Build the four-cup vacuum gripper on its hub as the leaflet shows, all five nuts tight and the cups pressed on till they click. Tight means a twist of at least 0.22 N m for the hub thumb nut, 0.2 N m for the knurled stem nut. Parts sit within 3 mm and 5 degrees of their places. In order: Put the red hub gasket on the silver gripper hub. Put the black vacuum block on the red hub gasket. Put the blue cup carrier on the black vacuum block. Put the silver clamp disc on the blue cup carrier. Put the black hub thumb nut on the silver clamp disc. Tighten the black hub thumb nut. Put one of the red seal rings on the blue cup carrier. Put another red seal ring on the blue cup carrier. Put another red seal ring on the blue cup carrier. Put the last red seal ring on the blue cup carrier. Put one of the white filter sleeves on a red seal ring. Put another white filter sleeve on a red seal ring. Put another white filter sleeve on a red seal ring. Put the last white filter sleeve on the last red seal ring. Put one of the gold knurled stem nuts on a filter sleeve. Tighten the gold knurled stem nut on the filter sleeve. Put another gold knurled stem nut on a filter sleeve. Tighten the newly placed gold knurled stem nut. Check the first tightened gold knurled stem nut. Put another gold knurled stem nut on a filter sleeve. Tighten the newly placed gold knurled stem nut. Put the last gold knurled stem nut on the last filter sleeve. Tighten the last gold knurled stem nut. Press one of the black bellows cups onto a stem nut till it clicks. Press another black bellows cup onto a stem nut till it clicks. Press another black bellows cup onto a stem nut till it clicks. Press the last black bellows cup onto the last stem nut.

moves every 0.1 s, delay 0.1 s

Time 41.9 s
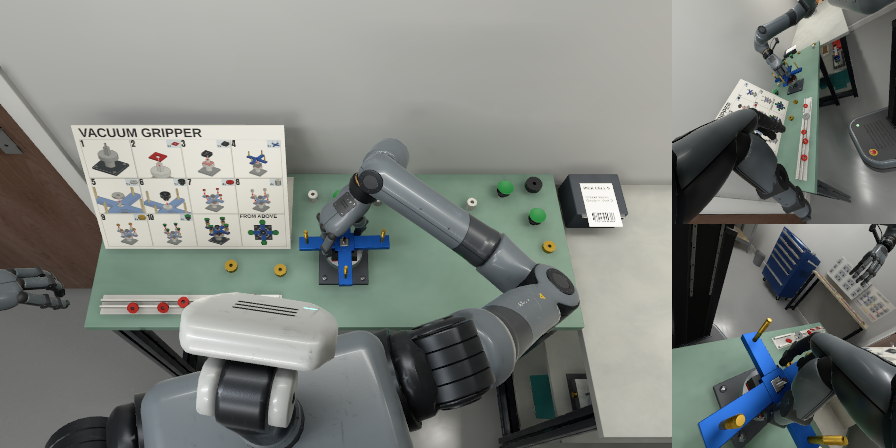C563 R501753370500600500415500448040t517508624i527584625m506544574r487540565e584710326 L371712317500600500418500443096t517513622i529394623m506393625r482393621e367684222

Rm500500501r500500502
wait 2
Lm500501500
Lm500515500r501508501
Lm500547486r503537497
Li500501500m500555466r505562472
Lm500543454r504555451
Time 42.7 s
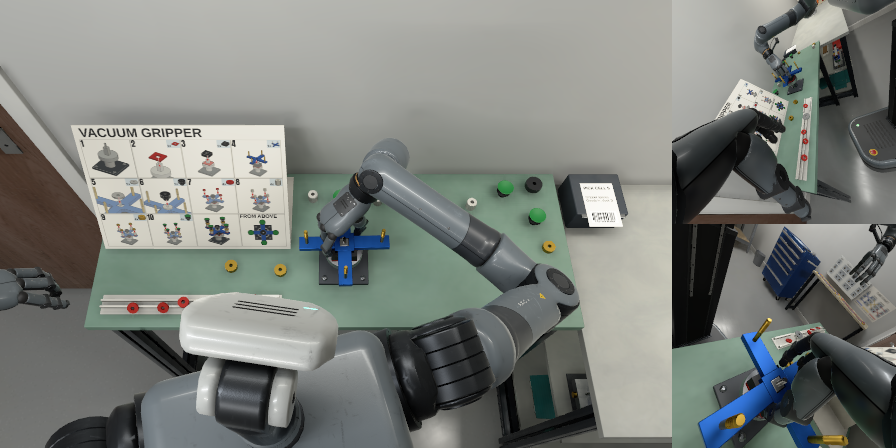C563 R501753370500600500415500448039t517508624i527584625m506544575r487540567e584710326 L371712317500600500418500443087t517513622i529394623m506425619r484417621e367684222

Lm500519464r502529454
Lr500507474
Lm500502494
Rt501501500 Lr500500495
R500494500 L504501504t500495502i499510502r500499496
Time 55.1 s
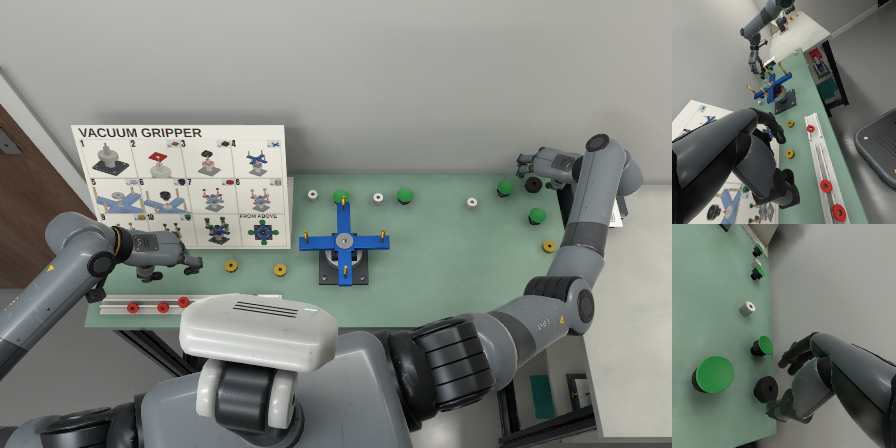C563 R615768418506595532413490549050t517514624i527580625m506580624r487540567e589707322 L417742348500600500406501466023t517481608i526426609m506457575r487460566e358691260

hold
L498500500
L500500500
hold
R500503500
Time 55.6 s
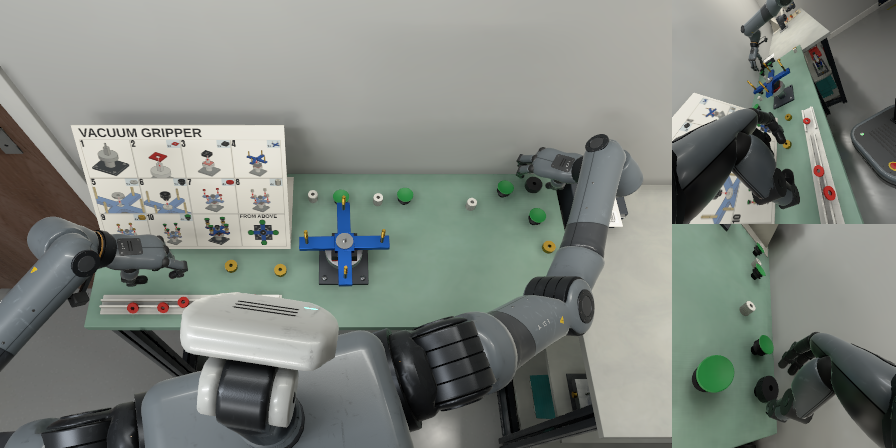C563 R615768419507595532413490549050t517514624i527580625m506580624r487540567e589707322 L414742348500600500406500465023t517481608i526426609m506457575r487460566e357690259

R501511501
R501516501t500504500i500495500m500496500
R500515500t500505500m500495500
R500511500i499495500
Rt500505500i499494500m500495500
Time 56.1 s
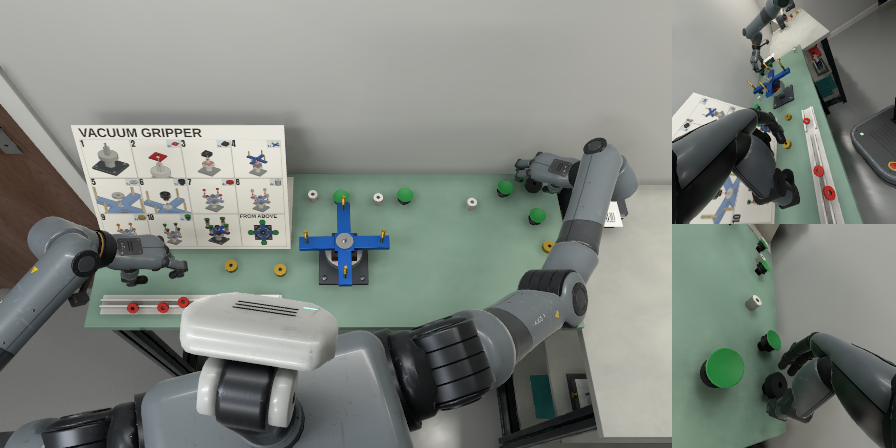C563 R615775419506595532413490549043t517517624i526576625m506576624r487540567e587708325 L414742348500600500406500465023t517481608i526426609m506457575r487460566e357690259

Rt500504500i499494500m500495500
Rt500504500i499494500
Rt500505499i499494499m500495500
Rt500502499i500498499m500495500
Rt500500499
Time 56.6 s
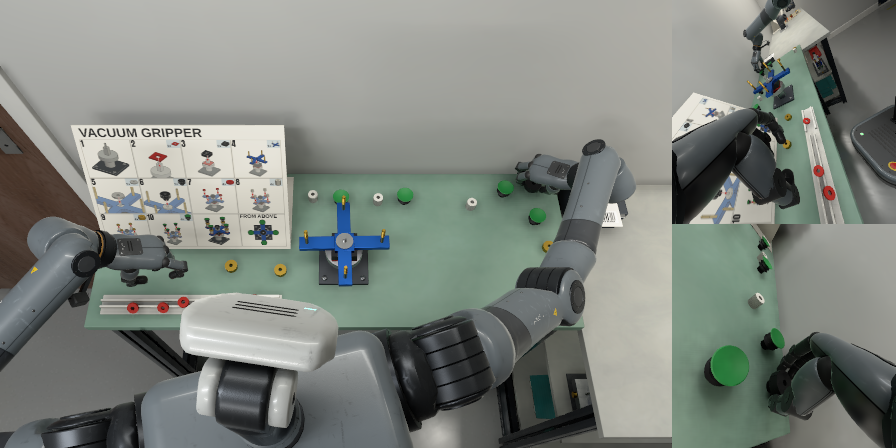C563 R615775419507595532413490549032t517521624i526569625m506569624r487540567e586707326 L414742348500600500406500465023t517481608i526426609m506457575r487460566e357690259

R500500500i500499500m500495500
Rt500504500m500499500r500500499
Rt500510499i500496500m500498499r500500497
Rt501512498i500496499
R500496500t501510499m500497499r500500497
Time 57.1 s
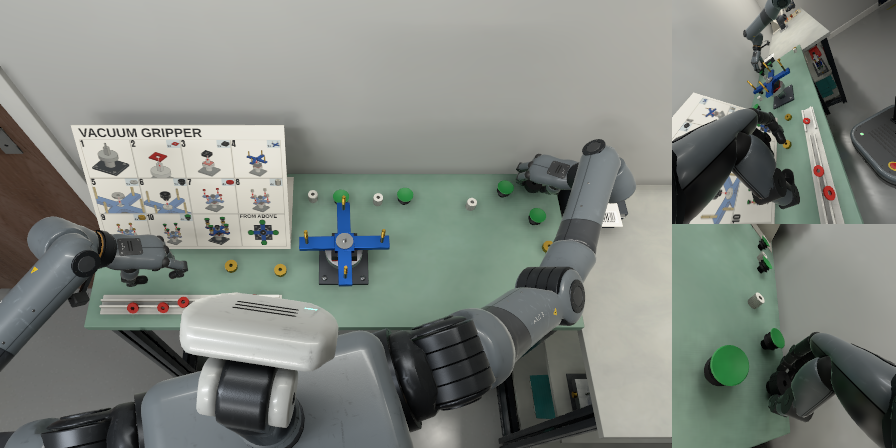C563 R615775419507595532413490549030t517522623i526569625m506567625r487540565e586707326 L414742348500600500406500465023t517481608i526426609m506457575r487460566e357690259

R499485499500499500500t501510498i499494498m500495498r500500497
R493473497500497500500r500500497
R479464491500493500500r500500497e515501469
R465460484500489500500t501511498i499494499m500495499r500500497
R455463480500486500500t501513498i499493499
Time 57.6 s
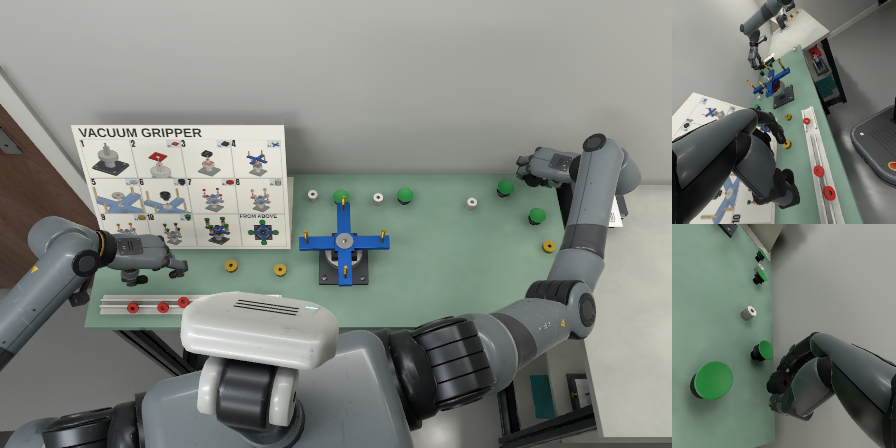C563 R609763416505595532410490542029t517522623i525568624m506567624r487540561e593708313 L414742348500600499406500465023t517481608i526426609m506457575r487460566e357690259

R449468478500484501500t501514497m500494498r500501497
R446473477500482501500i499492498m500494498
R445476477500480501500r500501498
R444478477499479501500e504497490
R443480477499479501500
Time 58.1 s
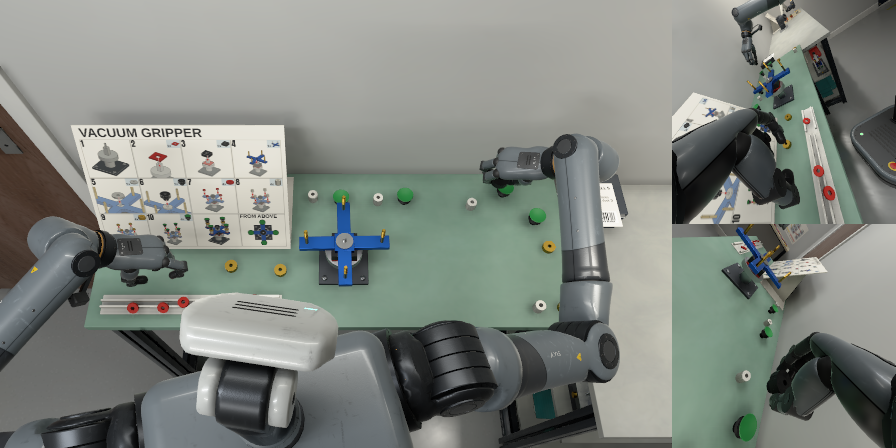C563 R581747404494594533401490512028t516523623i525568625m506566624r487542557e596708302 L414742348500600499406500465023t517481608i526426609m506457575r487460566e357690259

R443482477499478501500t502514497r500501499
R443483476500478501500
R442484476500478500500
R442486476499478500500
R442487477499478501500
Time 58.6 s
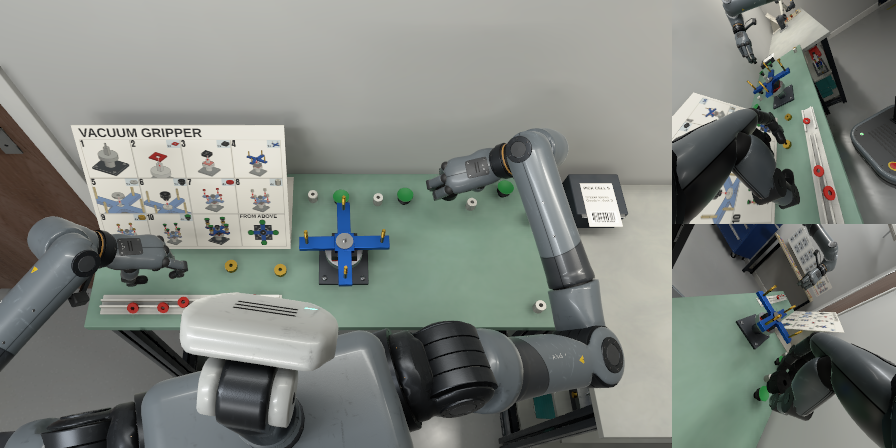C563 R550738390483595527404491472028t517523623i525568625m506566624r486543556e596708303 L414742348500600500406500465023t517481608i526426609m506457575r487460566e357690259

R441489477500479501500
R440491477500481501500
R441493477500483501500e493501521
R443497477500485501500
R449502479500488501500
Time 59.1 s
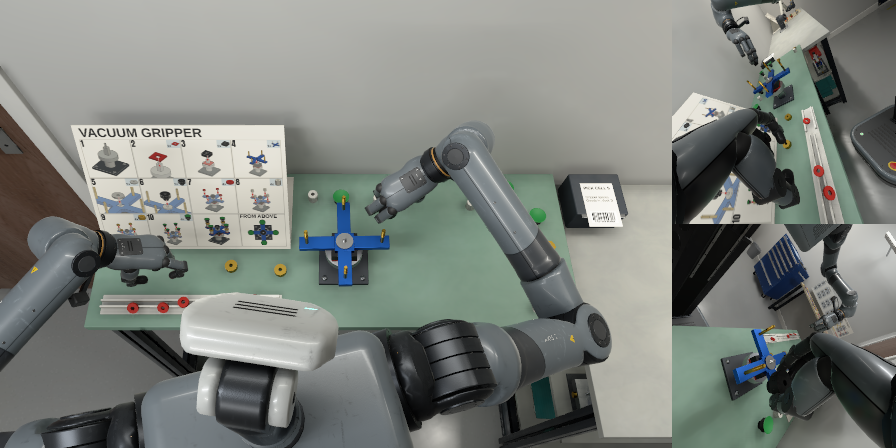C563 R518733376474595519420490441028t517523623i525568625m506566624r486543556e592709313 L414742348500600500406500465023t517481608i526426609m506457575r487460566e357690259

R461509485500491501500
R475515490500494501500
R488516496
R497513499
R501508500
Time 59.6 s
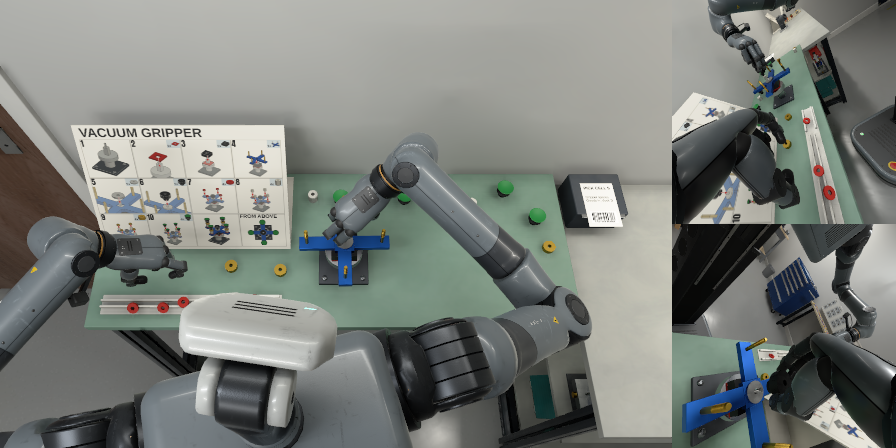C563 R503739369471595516428490431028t517523624i525568625m506566624r486543556e588713316 L414742348500600500406500465023t517481608i526426609m506457575r487460566e357690259

R501503500500500500500
hold
hold
hold
R499504501
R499508501
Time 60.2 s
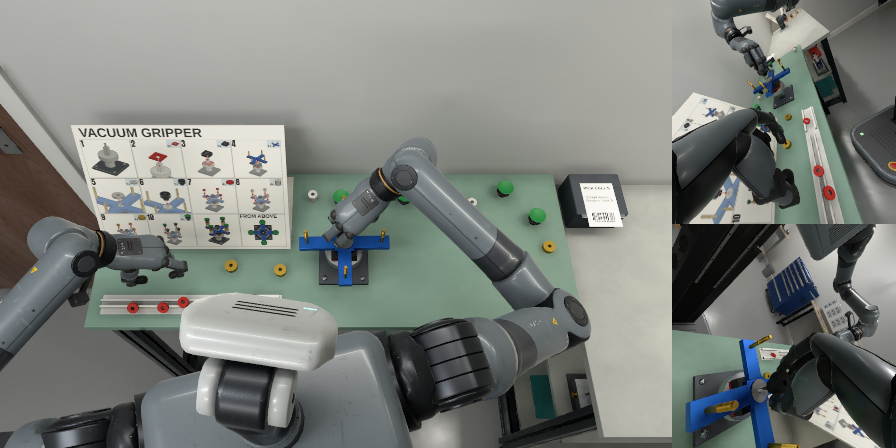C563 R503740369471595516428490431028t517523623i525568625m506566624r486543556e588713316 L414742348500600500406500465023t517481608i526426609m506457575r487460566e357690259

R499509501
R500508500
R500505500
hold
hold
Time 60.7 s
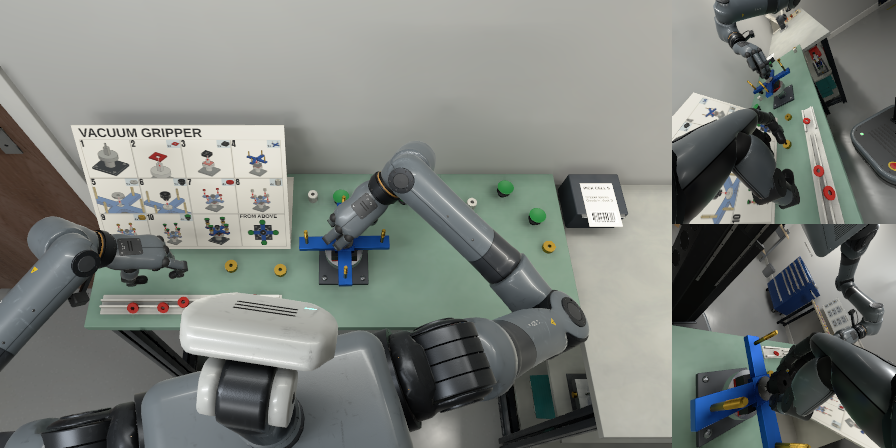C563 R503744370471595516428489431028t517523624i525568625m506566624r486543556e588714315 L414742348500600500406500465023t517481608i526426609m506457575r487460566e357690259

hold
R500503500
R500506500t502510498i500494499m500496499
Rt501504500i500498500m500499500
Rt500499500i500501500m500501500
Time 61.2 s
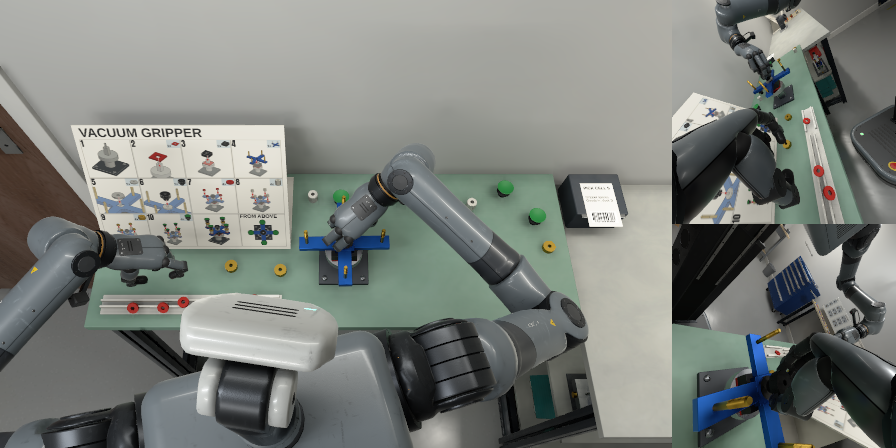C563 R503745370471594516428489431030t517522624i526569625m506567625r486543556e587714315 L414742347500600500406500465023t517481608i526426609m506457575r487460566e357690259

Ri500501500m500501500
R500502500499500499500t500498500i500502500m500502500
R499501500496499493500t500498500i500502500m500503500
R498499501493498487500t500495500i501506500m500508500r500499502
R497497502490496482500t500491500i501510500m500511500r500499505
R497497502489496480500t500494500i501508500r500499505
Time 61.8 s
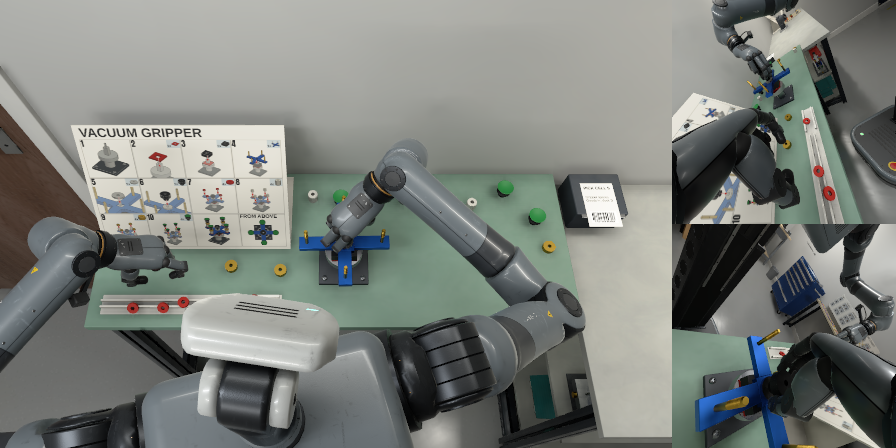C563 R503746369484598508429494430039t517518624i526574625m506573625r487542557e584711325 L414742347500600500406500465023t517481608i526426609m506457575r487460566e357690259

R498497501493498486500r500499505
R499498500498499495500m500502500r500499505
R501499499r500499505
hold
hold
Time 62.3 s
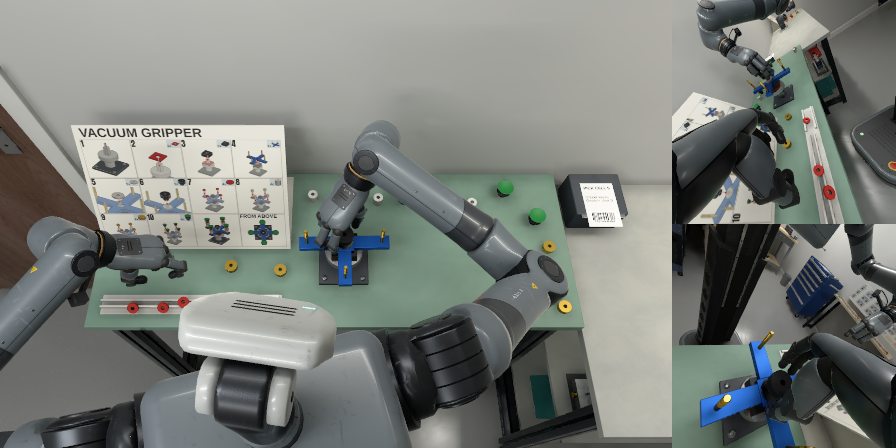C563 R503745370500600500431500428051t517513624i527580625m506580625r487540566e581710331 L414742347500600500406500465023t517481608i526426609m506457575r487460566e357690259

hold
R489500510
R481500517
R480500507
R487500490
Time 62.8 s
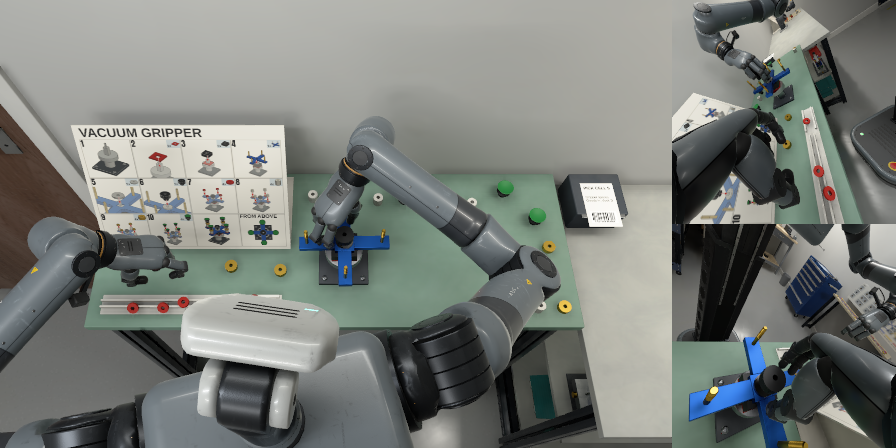C563 R498745374500600500431500428051t517513624i527580625m506580625r487540566e575711336 L414742348500600500406500465023t517481608i526426609m506457575r487460566e357690259

R509500473
R533500466
R544500487
R540499513t504507500
R516500522t501503500
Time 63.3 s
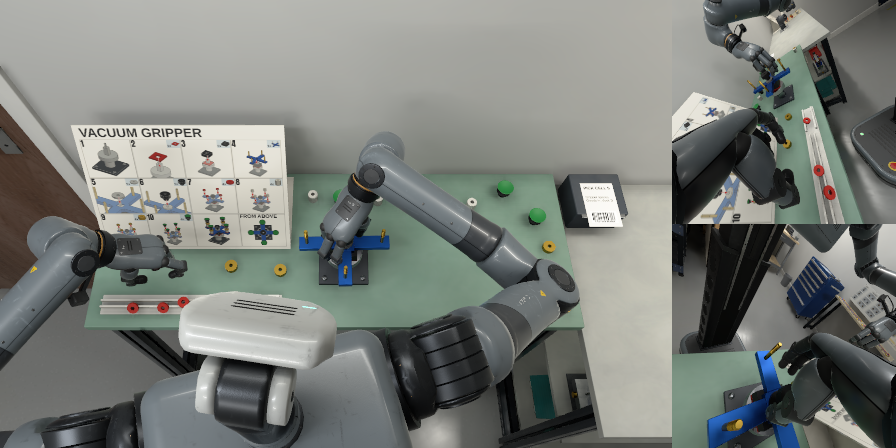C563 R509745366500600501431500428052t516512624i527580625m506580625r487540566e586707326 L414742347500600500406500465023t517481608i526426609m506457575r487460566e357690259

R489501518t500501500
R478500518
R480501521m500492499
R486500523m500491499
R488500522
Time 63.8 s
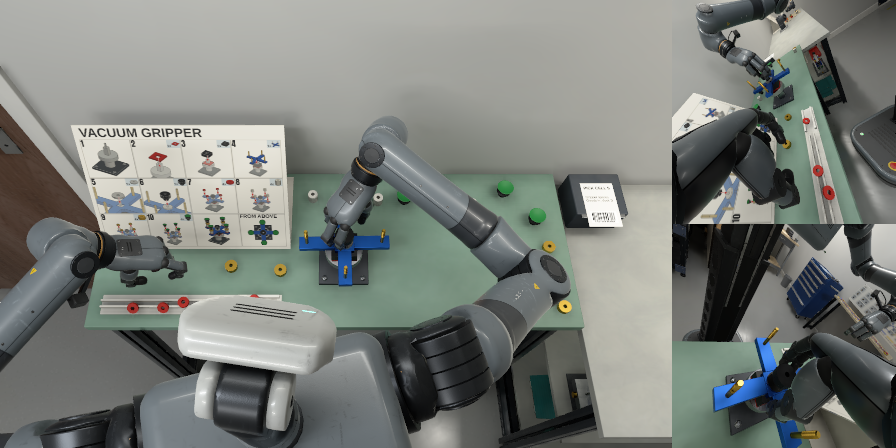C563 R504745374500600499431500427055t517513624i527587625m506581624r487540566e578709334 L413742347500600500406500465023t517481608i526426609m506457575r487460566e357690259

R481500500i499491500m500499500
R476501474i499490500m500502500
R498500459i500497500
R526499460i500501500
R542500486
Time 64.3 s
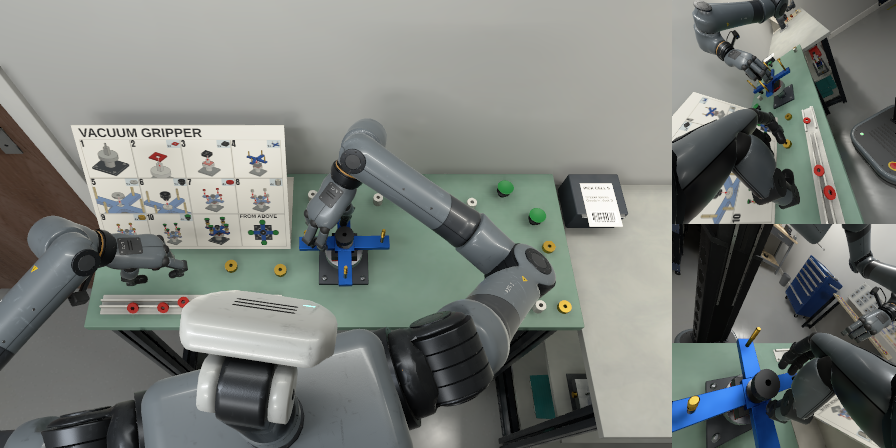C563 R499745367500600501431501428056t513507623i526578625m506580624r487540567e583710329 L413743348500600499406500465023t517481608i526426609m506457575r487460566e357690259

R541500513t505507500
R516500523t502503500
R489500518t500501500
R478500518m500496500
R480500521m500491500
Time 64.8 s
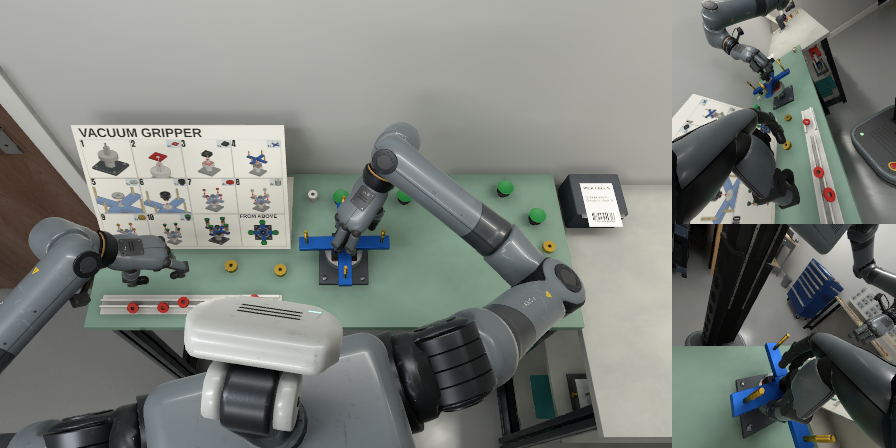C563 R508745371500600500431499427054t517514624i527580625m506588625r487540567e582708331 L414742347500600500406500465023t517481608i526426609m506457575r487460566e357690259

R486500523m500490499
R488500522m500496500
R481500500i499491500m500501500
R476501474i499491500
R497500459i500497500
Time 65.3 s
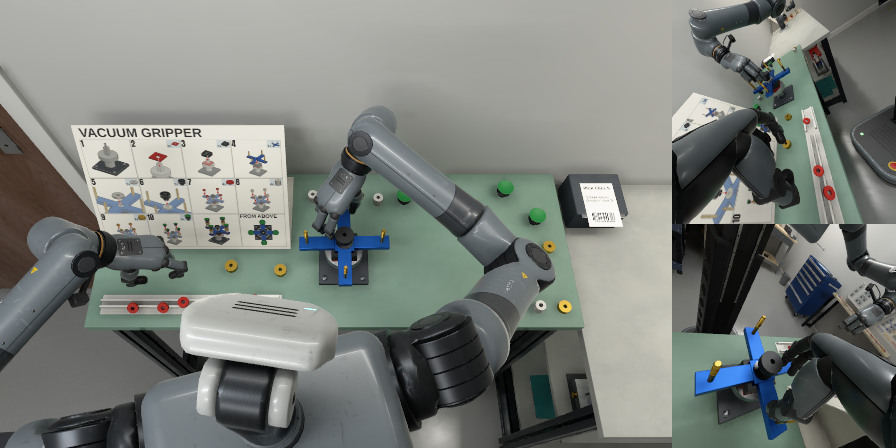C563 R498746375500600500431500428050t517513624i527580625m506579625r487540567e576710336 L414742348500600499406500465023t517481608i526426609m506457575r487460566e357690259

R526499460i500501500
R543499486
R541499513t505507500
R516500522
R489501518t501501500
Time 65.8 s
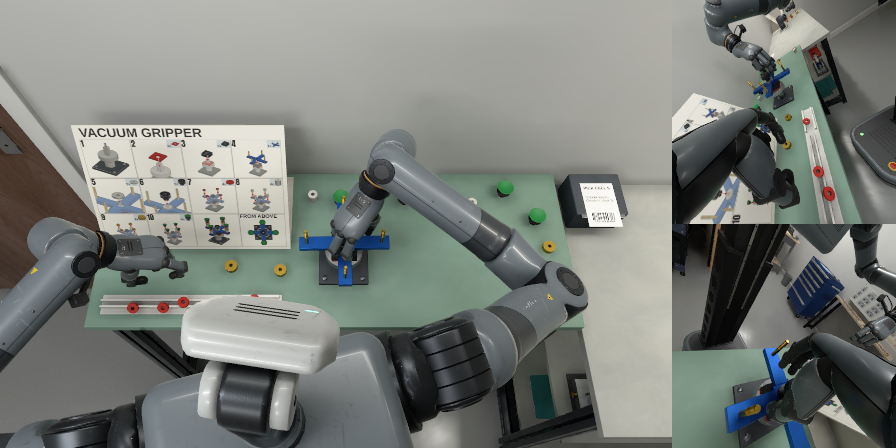C563 R512745368499600500431500428052t517513623i527580625m506583625r487540567e586707327 L414742347500600500406500465023t517481608i526426609m506457575r487460566e357690259

R479500518
R481500521m500492499
R486500523t499499500m500491499
R488500522
R480501501i499491500m500499500
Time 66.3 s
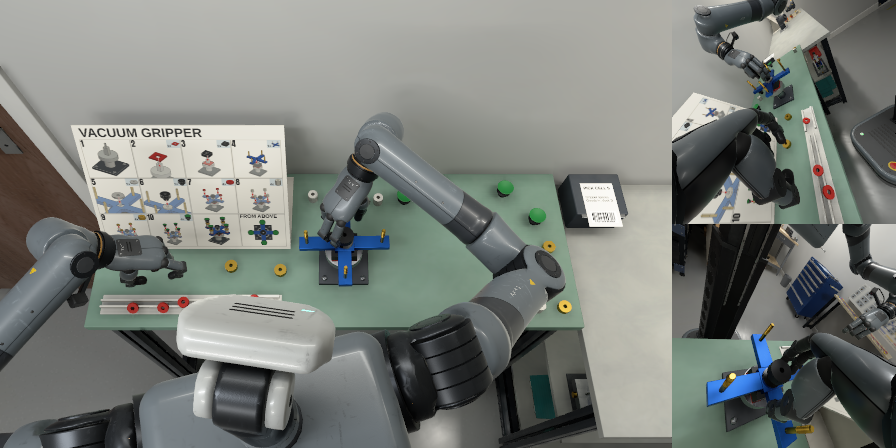C563 R502745377500600500431500428054t517513624i527588625m506579624r487540567e577709336 L414742347500600500406500465023t517481608i526426609m506457575r487460566e357690259

R476501474i499490500m500502500
R498500459i500497500
R523499460i500501500
R522499487
R507500514t505509500
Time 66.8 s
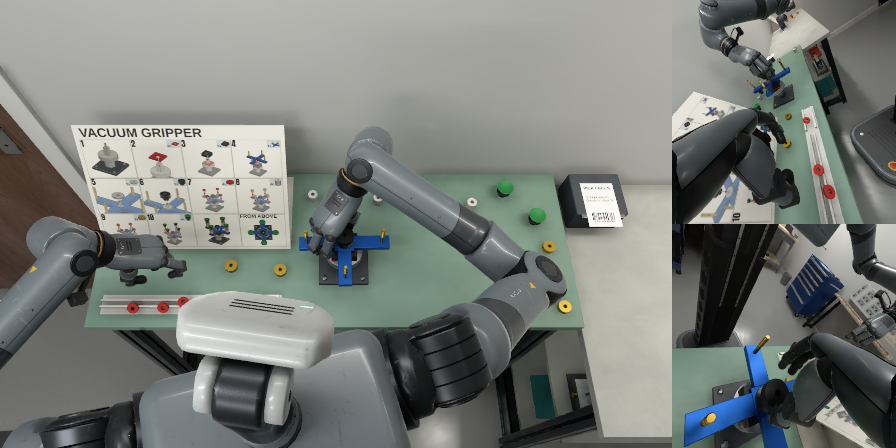C563 R503746364500600500431500428056t514507623i527579625m506581624r487540567e584709328 L413742348500600500406500465023t517481608i526426609m506457575r487460566e357690259

R498500520
Rt501501500
hold
hold
hold
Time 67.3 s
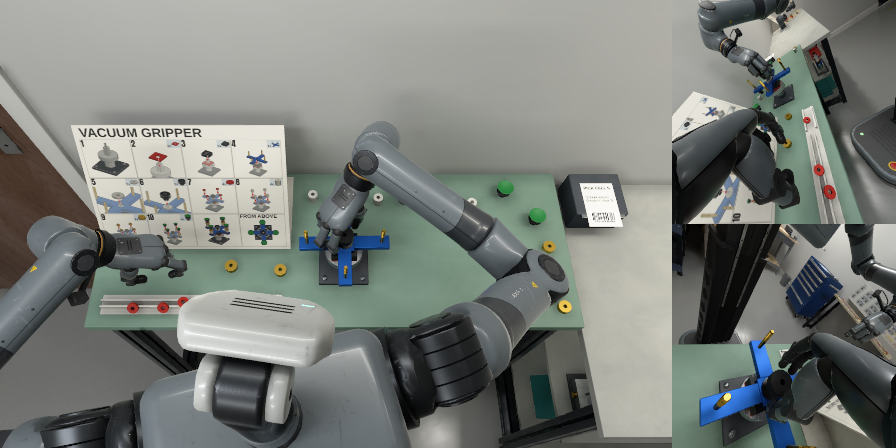C563 R502746370500600500431500428051t517513623i527580625m506581624r487540567e581709331 L413742348500600499406500465023t517481608i526426609m506457575r487460566e357690259

hold
R520500500
R535500500
R519500502
R494501508m500493500
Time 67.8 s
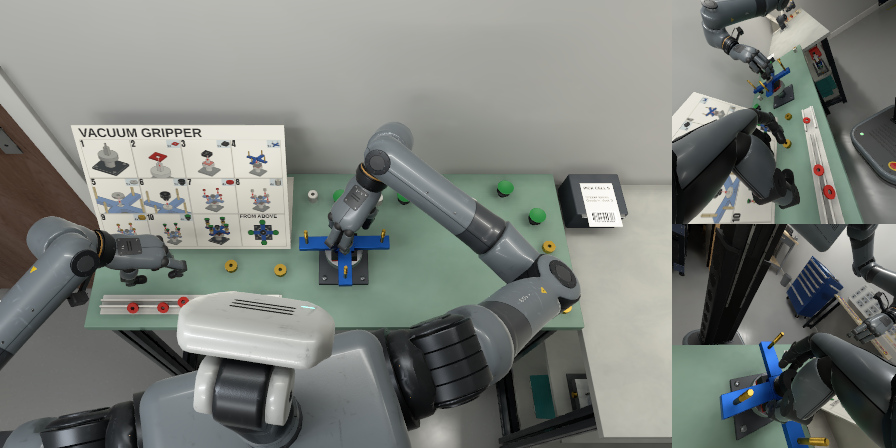C563 R511745369500600500431500428055t517513623i527580625m506588625r487540567e586707327 L413742348500600500406500465023t517481608i526426609m506457575r487460566e357690259

R482501516m500491500
R481501521m500490499
R484501524m500489499
R487500523i499494500m500492499
R481500500i499490500m500501500
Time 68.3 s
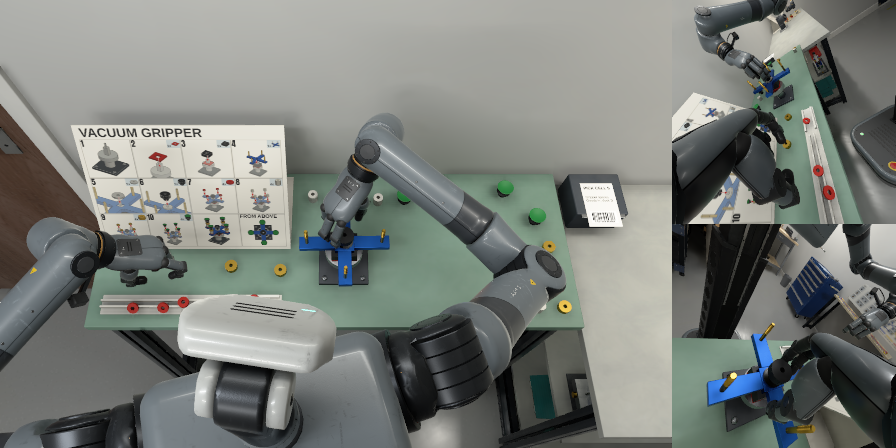C563 R502746377500600500431500428053t517513623i527588625m506578624r487540567e577709336 L413742347500600500406500465023t517481608i526426609m506457575r487460566e357690259

R476500473i499491499m500503500
R497500458i500497500m500504500
R526499461i500501500
R542500486
R541500513t504507500i500502500
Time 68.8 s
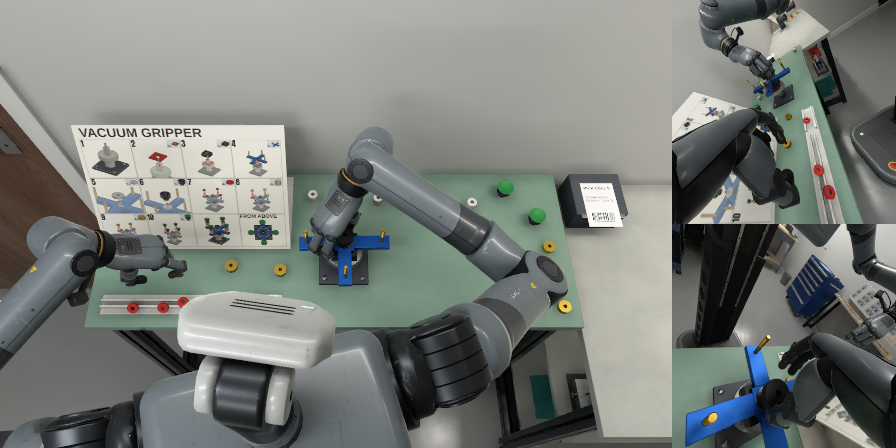C563 R504746364500600500431500428054t515509623i526579625m506580624r487540567e586708326 L413742348500600500406500465023t517481608i526426609m506457575r487460566e357690259

R517500523t501503500
R489501518t500501500
R478500518m500496500
R480500521m500491500
R485500524m500491499
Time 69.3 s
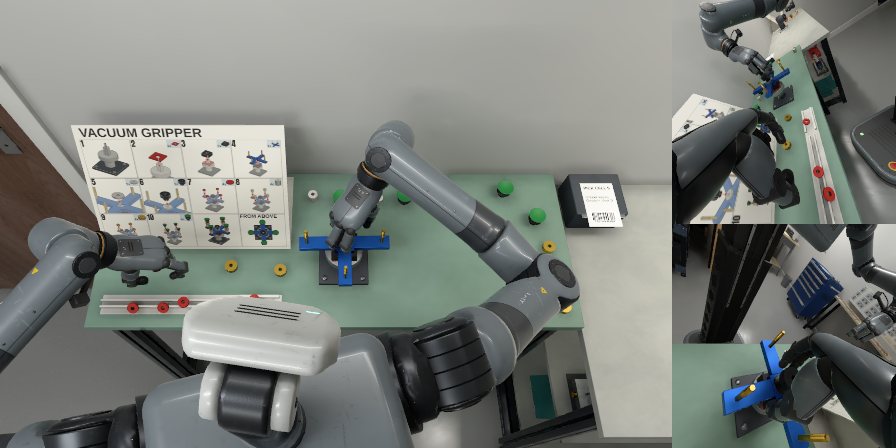C563 R506746372500600499431500427055t517513623i527584625m506586625r487540567e581708333 L414742347500600500406500465023t517481608i526426609m506457575r487460566e357690259

R488500522i499494500
R481500500i499490500m500500499
R476500474i499490500m500502500
R497500458i500497500m500502501
R526500460i500501500e531498465
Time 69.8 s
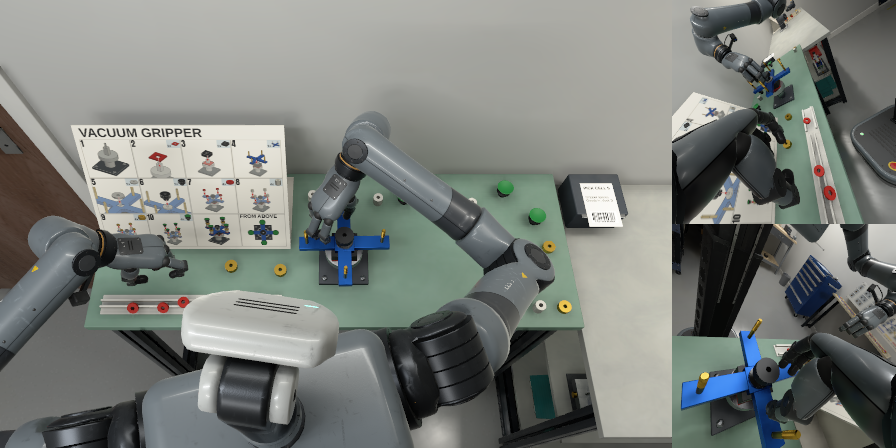C563 R496746371500600500431500428050t517513623i526578625m506580624r487540567e579710333 L414742348500600499406500465023t517481608i526426609m506457575r487460566e357690259

R542500486
R541499513t504508501i500502500
R517500523t501503500
R489501518t500501500
R478500518t500499500
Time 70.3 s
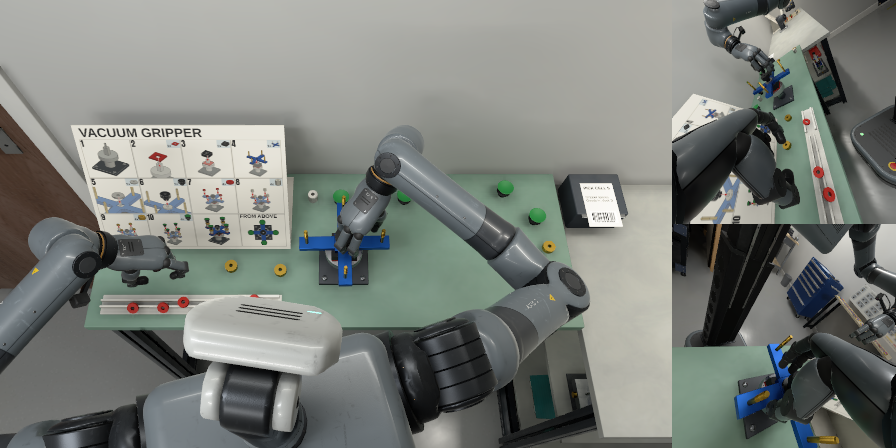C563 R511746369499600499431499427053t517514624i527580625m506587625r487540567e584708328 L414742347500600500406500465023t517481608i526426609m506457575r487460566e357690259

R480500521t500499500m500491499
R486500523m500490498
R488500522m500495499
R480500500i499491500m500501500
R475501474i499490500
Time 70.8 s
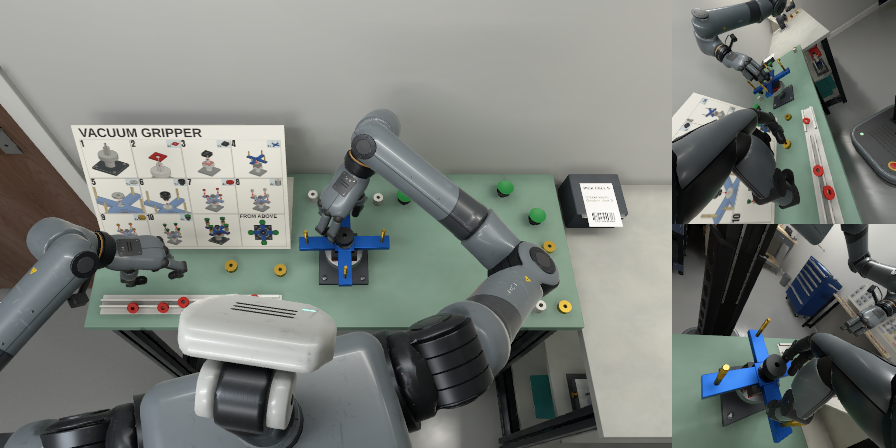C563 R501746378500600500431500428052t517513624i527585625m506578624r487540567e576710336 L414742347500600500406500465023t517481608i526426609m506457575r487460566e357690259

R498500459i500497500
R525499459i500501500
R528500479
R516500501t506509500
R501500516t502504500
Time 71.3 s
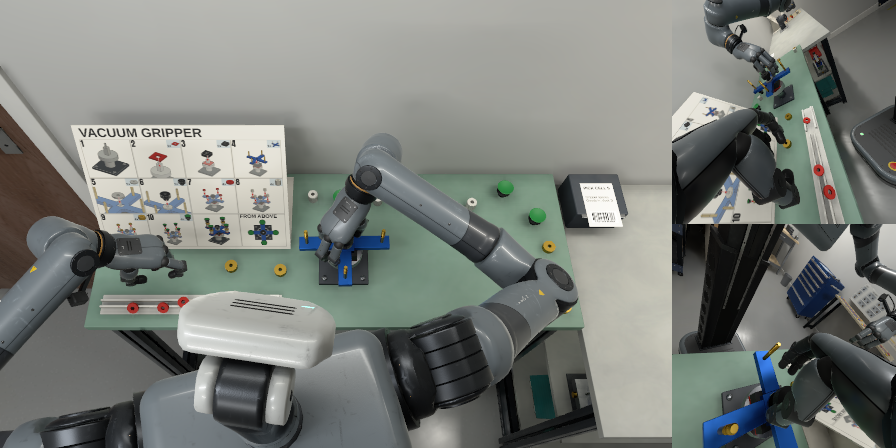C563 R505746364500600501431500428053t516511624i527580625m506580624r487540567e585709327 L414742347500600500406500465023t517481608i526426609m506457575r487460566e357690259

R490500519t500501500
R490500513
hold
hold
hold
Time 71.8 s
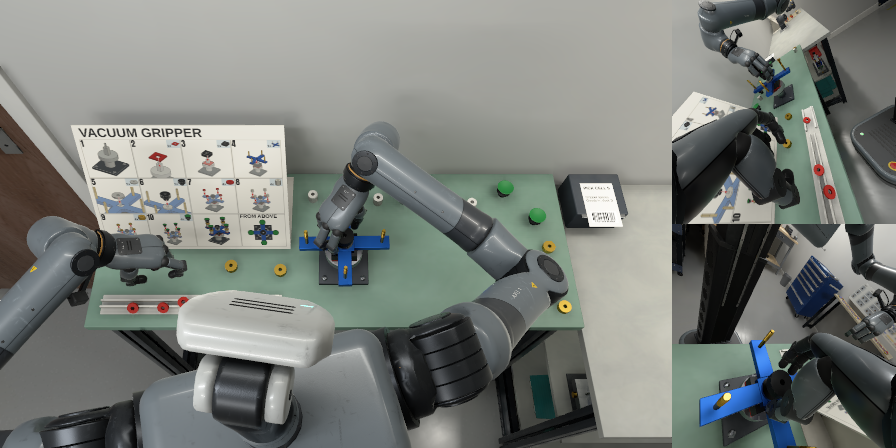C563 R502746370500600500431500428051t517513623i527580625m506580624r487540567e581709331 L413742348500600499406500465023t517481608i526426609m506457575r487460566e357690259

hold
hold
R499500501
R500500501
hold
